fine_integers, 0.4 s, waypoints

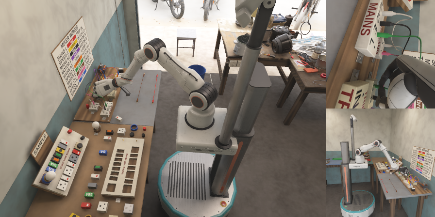R 796 -335 53, 66 -51 -55, 63 78 4, 0, tips 20 55 154, 26 79 158, 9 63 89, -14 61 80, -31 59 73. Base. Camera 186 869 1132, 7 -70 -71, -100 -9 0
79647,-33477,5325,7491,20466,-3532,0,2010,5524,15420,2574,7873,15789,944,6350,8885,-1413,6087,7969,-3115,5925,7255,0,0,0

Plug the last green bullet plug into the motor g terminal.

78755,-32857,5595,7516,20555,-3570,28,2004,5303,15424,2571,8215,15803,937,6388,8964,-1426,6100,7903,-3053,5928,7279,0,-10,-6
